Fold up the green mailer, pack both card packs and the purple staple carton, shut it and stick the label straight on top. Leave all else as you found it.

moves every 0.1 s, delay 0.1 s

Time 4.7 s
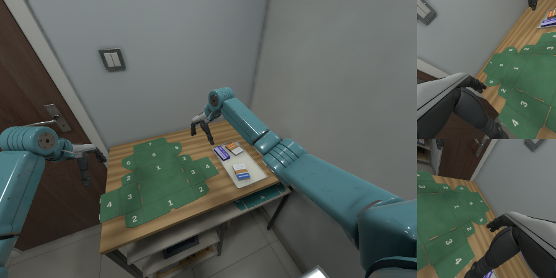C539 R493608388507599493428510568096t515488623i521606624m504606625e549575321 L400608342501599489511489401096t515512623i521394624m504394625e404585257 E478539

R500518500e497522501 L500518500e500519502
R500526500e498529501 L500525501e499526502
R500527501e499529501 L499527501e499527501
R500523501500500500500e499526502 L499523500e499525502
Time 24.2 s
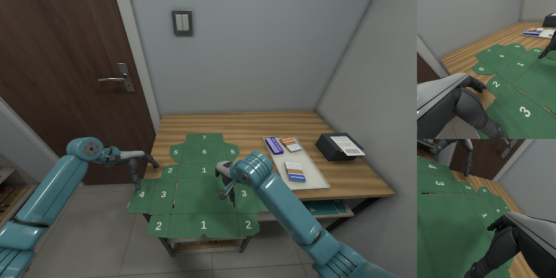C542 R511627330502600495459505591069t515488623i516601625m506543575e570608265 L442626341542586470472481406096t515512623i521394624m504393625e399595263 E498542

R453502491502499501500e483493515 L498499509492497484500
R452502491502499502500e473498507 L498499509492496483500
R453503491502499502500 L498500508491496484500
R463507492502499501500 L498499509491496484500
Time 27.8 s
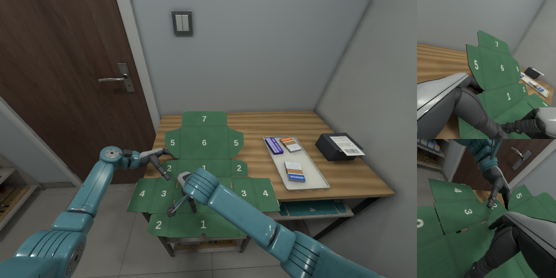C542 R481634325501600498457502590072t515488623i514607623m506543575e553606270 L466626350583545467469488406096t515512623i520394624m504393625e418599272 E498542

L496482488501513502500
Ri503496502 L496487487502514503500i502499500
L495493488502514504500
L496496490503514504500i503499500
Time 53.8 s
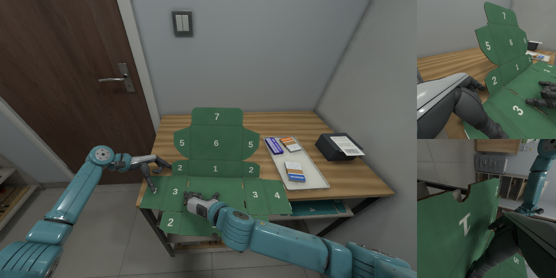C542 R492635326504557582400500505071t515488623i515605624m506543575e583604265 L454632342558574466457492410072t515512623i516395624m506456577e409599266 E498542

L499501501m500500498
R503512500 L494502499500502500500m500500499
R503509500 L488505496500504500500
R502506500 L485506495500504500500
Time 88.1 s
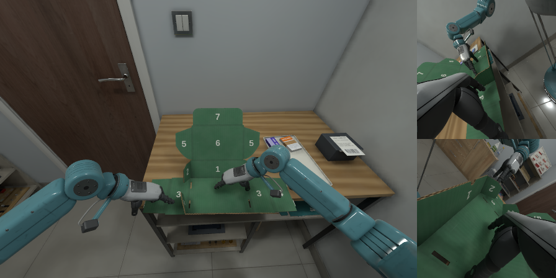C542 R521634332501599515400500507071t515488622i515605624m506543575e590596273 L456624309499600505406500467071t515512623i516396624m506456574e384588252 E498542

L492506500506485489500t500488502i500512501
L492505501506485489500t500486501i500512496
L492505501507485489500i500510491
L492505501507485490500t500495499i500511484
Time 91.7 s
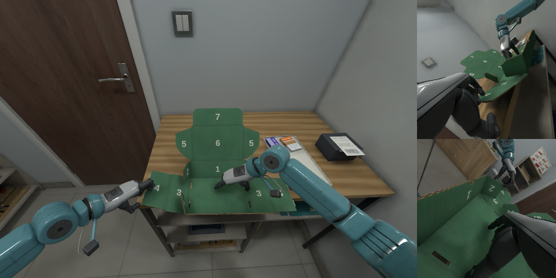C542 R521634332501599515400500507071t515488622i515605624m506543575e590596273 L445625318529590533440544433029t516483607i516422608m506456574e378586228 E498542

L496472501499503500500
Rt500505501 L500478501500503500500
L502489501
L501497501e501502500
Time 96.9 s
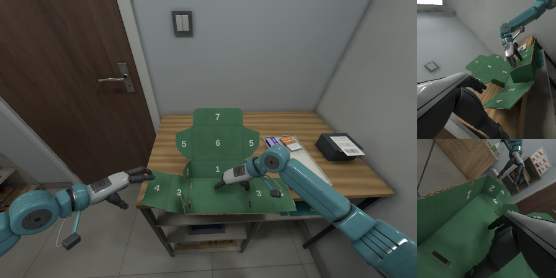C542 R521634332501599515400500507071t515488622i515605624m506543575e590596273 L443614318530590532437544436096t516512623i522395624m504394625e372578229 E498542

Ri503485504
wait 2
R503503498 L500487501
R506492498 L503474502499500501500
R519485497 L517469505497501503500
R535482496t500498500 L534474507494502506500
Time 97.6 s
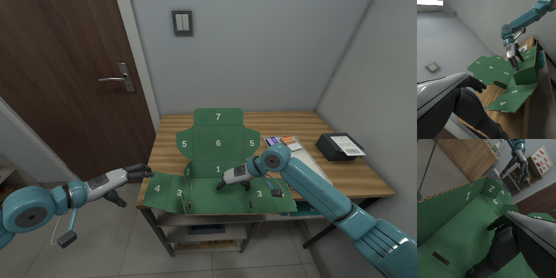C542 R522633330503599514400502506063t515492623i517597626m506543575e591596273 L444609318530590531437543435096t516512623i522395624m504394625e372576230 E498542

R547487495t500496500i498510498 L547485510492502508500
R553493495t500496500i497514497 L554496512491503509500
R554497495499501500500i497512497 L557501513491503510500
R551497495498502501500i499506498 L557501512491503510500
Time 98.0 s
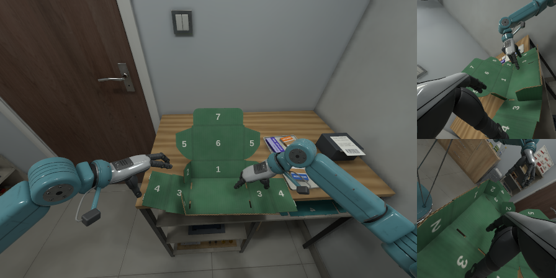C542 R540627329504599514400504506068t515488623i517600626m506543575e603590267 L461603321521595521431530434096t516512623i522394624m504394625e383588250 E498542

R541498498495506503500 L557501512491503510500
R530498501492511504500 L556504511491503510500
R519498503490513506500 L553511511492503509500
R512499504489514506500 L547519509493502507500
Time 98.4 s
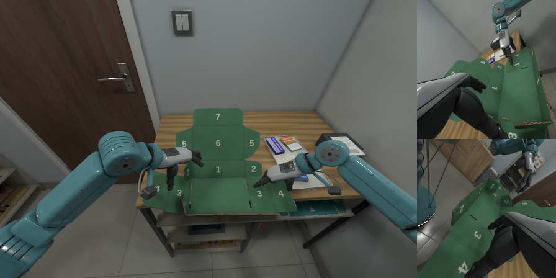C542 R557626327501600508401500515071t515488623i515605624m506543575e613585261 L484604325507599507426510434096t516512623i522394624m504394625e407591274 E498542

R508499504488515506500 L534530505496501504500
R506499505488515507500 L523539502498501502500
R505499505489515507500 L515545500
R505500505489514507500 L513545500
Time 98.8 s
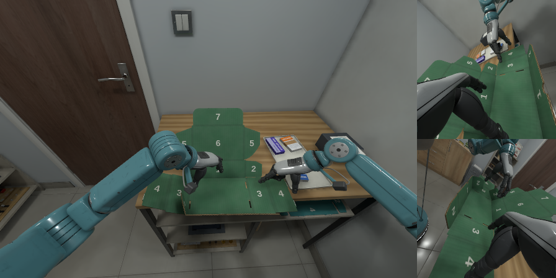C542 R561625328492599492407495536071t515488623i516606624m506543575e613585261 L499615328499600500424499435096t516512623i522394624m504394625e422593280 E498542

R505500504489514506500 L509541500
R505500504489515506500 L506535500
R505500504489515507500 L502527500
R505499504489515507500 L500519500
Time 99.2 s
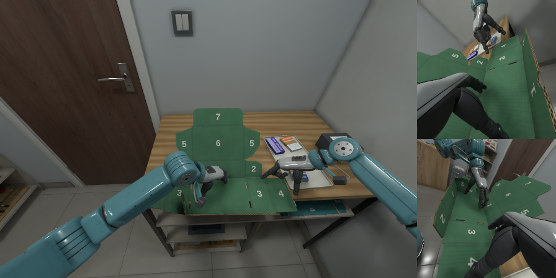C542 R563625330479596479417494555071t515488623i516606624m506543575e613585260 L503632328499600500423499436096t516512623i522394624m504394625e425598275 E498542

R506500504489514507500 L499515499
R506501505488514507500 L498514499
R506502505488514506500 Lt500499500m500497502
R505501505489515506500 Lm500496502
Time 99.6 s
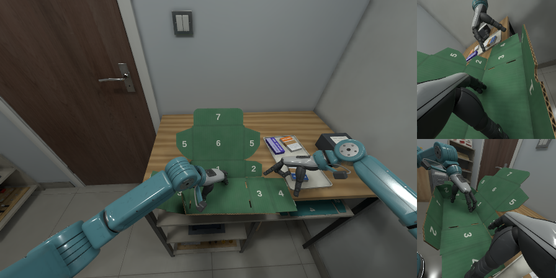C542 R564624331464588470431496572071t515488623i516606624m506543575e613586260 L504634329502600503423503436096t515514622i522394624m504396624e425599274 E498542

R505502506489515507500 Lt500498501m500495502
R505504508489514507500 Lt500497501m500494502
R503510512490512506500
R502516516492510504500 Lt500497501m501493501
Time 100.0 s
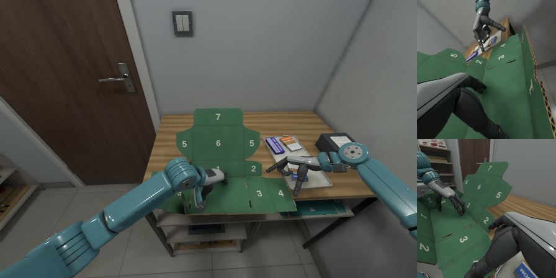C542 R566625333449579466448503585071t515488623i516606624m506543575e612587260 L504634329502600503424504436096t515514622i522394624m504397625e425599274 E498542

R500520518
R498519517 Lt500497501m501492500
R498512511500500500500
Lm500491500
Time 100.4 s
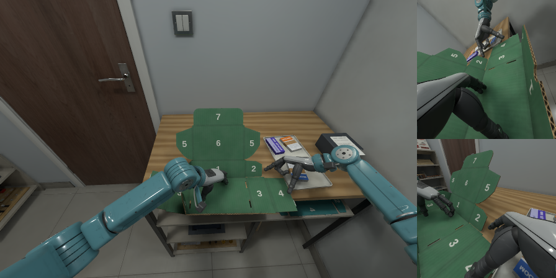C542 R566631339443574465455508589071t515488623i516606624m506543575e607589265 L504634329502600503424504436096t515513623i522394624m504396626e425600274 E498542

R501501502 Lt500497501
Lm500490500
Lm500490499
Lt500497500m500490499
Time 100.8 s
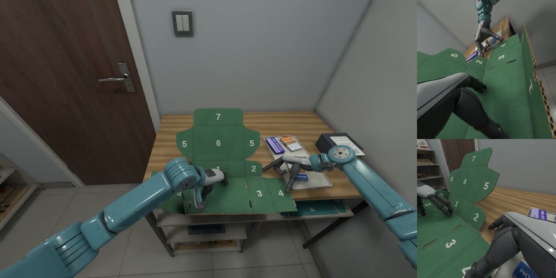C542 R565632340443574465455508589071t515488623i516606624m506543575e606590266 L504634329502600503424504435096t515513623i522394624m504394626e425600274 E498542

hold
R501502503 Lt500496501m500495500
R502502503 Lt500495501m500498500
R501502502 Lt501494501m500501501
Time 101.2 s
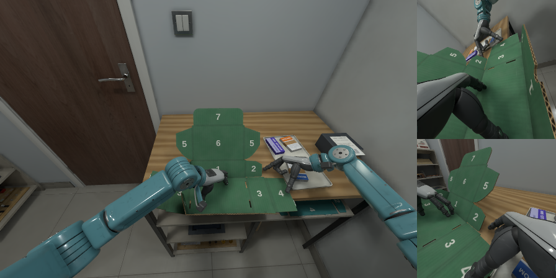C542 R566632341443574465455508589071t515488623i516606624m506543575e606589266 L504634329501600502424502436096t515514622i522394624m504386624e425599274 E498542

Lt501493502m500503501
Lt501492502m500505502
Lt501493502i499500500m500507502
Lt501493501m500508502
Lm500509502
Lm500511503
Lt500494501m500513503
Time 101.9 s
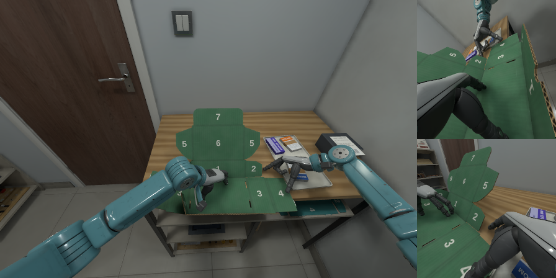C542 R566633341443574465455508589071t515488623i516606624m506543575e606589266 L504634329501600502423502436096t515513622i521394624m504386624e425599275 E498542

Lm500514503
Lm500515503
Lm500516503
Lm500517503
Li501500500m500518504
Lm500519504
Lm500519503
Lm500519503
Lm500520503
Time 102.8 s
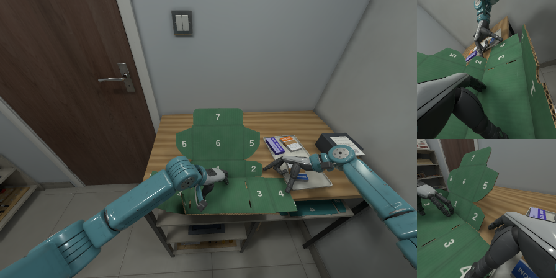C542 R566633341443574465455508589071t515488623i516606624m506543575e606589266 L505634329501600502423502436096t515512622i522394624m504390624e425599275 E498542

hold
Lm501518502
Lm501517502
hold
Lm500514502
Lm500513503
hold
Lm500512503
hold
Lm500511502
Lm500510502
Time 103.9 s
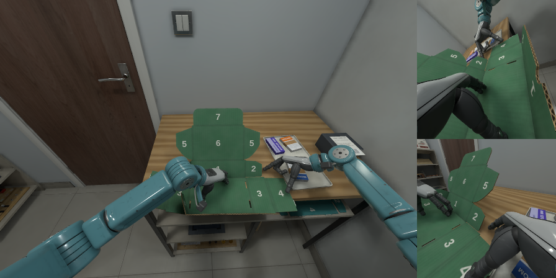C542 R566633341443574465455508589071t515488623i516606624m506543575e606589266 L505634329502600503423504436096t515511622i522394624m504396626e425599274 E498542

Lt501496501
Lm500509502
R495502500
R484504498 Lm500508502
R479503493501499499500
R482498486503498496500 Lm500507502
R489493482506496492500
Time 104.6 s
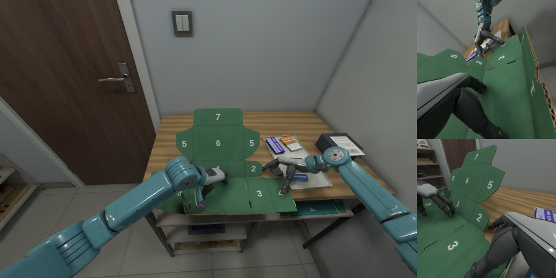C542 R560633339443575465455507589071t515488623i516606624m506543575e605591265 L505634329502600503423504436096t515511622i522394624m504396626e425599274 E498542

R493490483508493490500 Lm500506501
R495490485510492489500
R494490487511491489500 Lm500505501
R493491489511491489500
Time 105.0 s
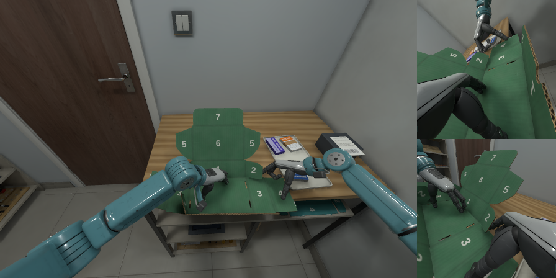C542 R557630332457585470449504586072t515488623i515606624m506543575e611589258 L505634329502600503423503436096t515511622i522394624m504396625e425599274 E498542

R492492492510490490500 Lm500505502
R490494494510489490500 Lm500504502
R490495496509488490500
R489495498509488491500
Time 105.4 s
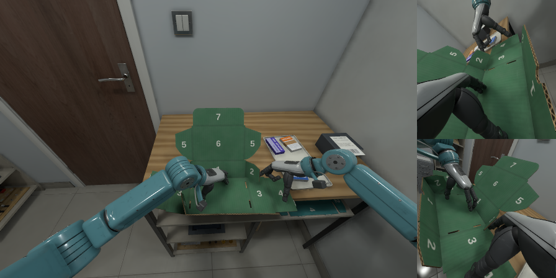C542 R555627328475595479438500578072t515488623i515606624m506543575e614587256 L505634329502600503423503436096t515511622i522394624m504395625e425599275 E498542

R488496499509488491500 Lm500503502
R487498500510488491500
R485499502510489491500i501500500
R482501504511490491500
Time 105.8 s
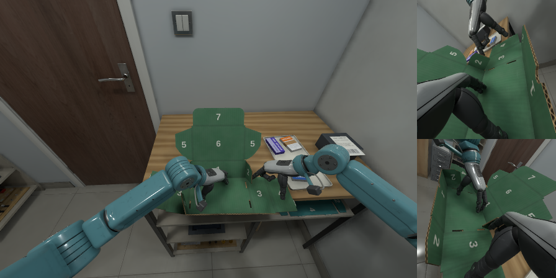C542 R551625328491599490425500566071t515488623i515605624m506543575e613586259 L505634329502600503423503436096t515510622i522394624m504395625e425599275 E498542

R478504506512491491500 Lt501497501m499502502
R478506508512492492500
R480507510512494493500
R486507510509495494500i501502499 Lm499501501
